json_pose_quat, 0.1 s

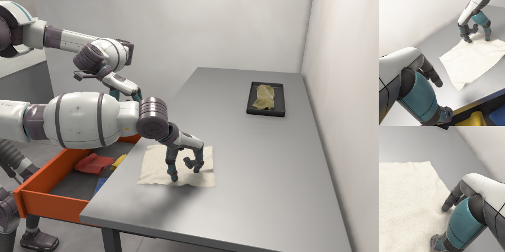R 982 -209 881, -1 0 -100, 68 73 -1, 37, tips 21 19 153, 21 98 154, 8 54 92. L 732 -35 966, 15 -1 -99, -99 -6 -15, 31, tips 21 -23 153, 22 -93 155, 8 -54 93. Base. Camera 1188 -982 1435, -22 87 -44, 97 24 0
{"right": {"position": [0.982, -0.209, 0.881], "rotation": [0.004, -0.368, -0.930, 0.003], "gripper": 0.037, "thumb": [0.021, 0.019, 0.153], "index": [0.021, 0.098, 0.154], "middle": [0.008, 0.054, 0.092]}, "left": {"position": [0.732, -0.035, 0.966], "rotation": [0.048, -0.727, 0.682, -0.057], "gripper": 0.031, "thumb": [0.021, -0.023, 0.153], "index": [0.022, -0.093, 0.155], "middle": [0.008, -0.054, 0.093]}, "base": [0.000, 0.000, 0.000]}

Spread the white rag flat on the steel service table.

{"right": {"position": [0.982, -0.216, 0.877], "rotation": [0.004, -0.386, -0.922, 0.008], "gripper": 0.038, "thumb": [0.021, 0.018, 0.153], "index": [0.020, 0.101, 0.154], "middle": [0.008, 0.055, 0.092]}, "left": {"position": [0.740, -0.035, 0.964], "rotation": [0.040, -0.740, 0.670, -0.047], "thumb": [0.021, -0.022, 0.153]}}
